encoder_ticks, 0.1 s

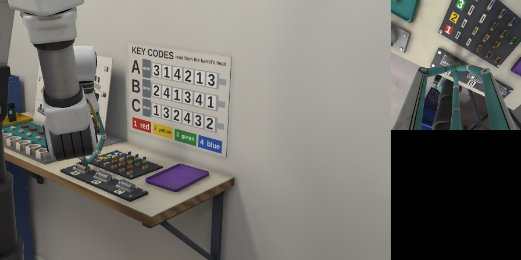R joints 14 -7 -53 99 7 -112 150, 382 108 43, 0 0 -100, -8 -100 0, 4, tips 0 -9 200, 7 4 199, -6 4 199. Torso joints 525. Camera -488 -880 524, 79 55 -28, 58 -82 3
2204,1974,1447,3170,2129,774,3759,4,0,-9,200,7,4,199,-6,4,199,525

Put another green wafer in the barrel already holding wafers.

2213,1969,1453,3169,2133,766,3755,12,0,-14,200,12,7,199,-12,7,199,525
